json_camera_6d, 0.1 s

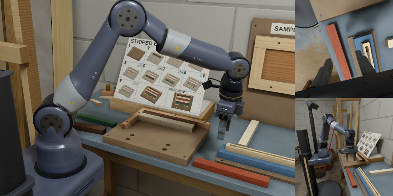R 245 108 978, -5 90 43, 46 -36 81, 52. Base. Camera 601, 2 -93 -38
{"arm": {"position": [0.245, 0.108, 0.978], "rotation": [-0.888, -0.234, 0.395, 0.457, -0.363, 0.812], "gripper": 0.052}, "base": [0.000, 0.000, 0.000]}

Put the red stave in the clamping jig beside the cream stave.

{"arm": {"position": [0.268, 0.117, 0.945], "rotation": [-0.890, -0.196, 0.412, 0.456, -0.331, 0.826], "gripper": 0.052}, "base": [0.000, 0.000, 0.000]}
